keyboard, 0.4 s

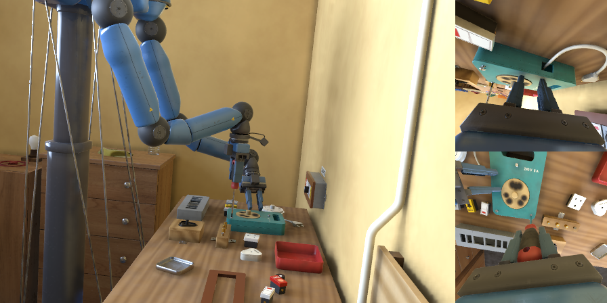R 53 303 1576, -1 100 0, 32 0 -95, 33. L 141 429 1693, 13 70 -70, 98 -1 18, 30. Base. Camera 489, 1 14 99, 100 -9 0

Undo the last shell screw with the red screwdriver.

R> d1 r1 s1 e42 x33 L> x1
